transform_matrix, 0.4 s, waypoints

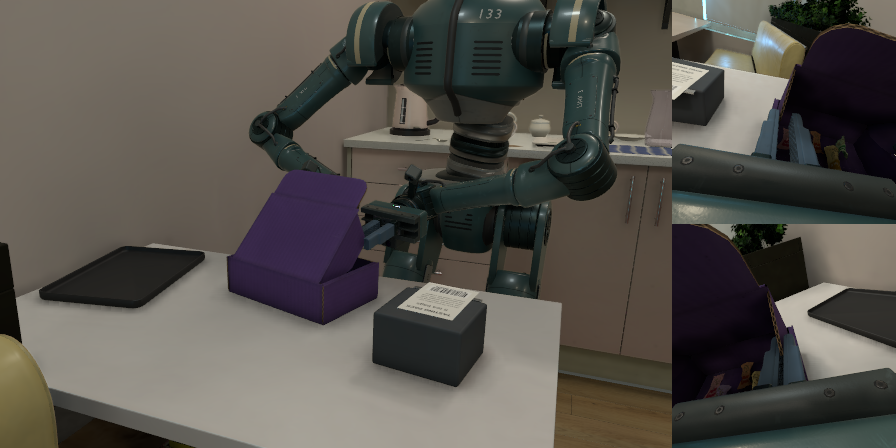R 445 -214 96, 98 -18 -13, -18 -98 -4, 2. L 443 -26 106, 98 -10 -14, -9 -99 4, 14. Base. Camera 1249 403 377, -83 -50 -26, -52 86 1
right matrix: 0.124 -0.184 0.975 0.445 -0.065 -0.982 -0.177 -0.214 0.990 -0.042 -0.134 0.096; gripper: 0.002
left matrix: 0.147 -0.092 0.985 0.443 0.029 -0.995 -0.097 -0.026 0.989 0.042 -0.143 0.106; gripper: 0.014
base: 0.000 0.000 0.000

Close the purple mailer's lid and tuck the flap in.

right matrix: 0.133 -0.189 0.973 0.445 -0.062 -0.981 -0.182 -0.215 0.989 -0.036 -0.142 0.096; gripper: 0.003
left matrix: 0.342 -0.111 0.933 0.431 -0.061 -0.994 -0.095 0.014 0.938 -0.025 -0.347 0.116
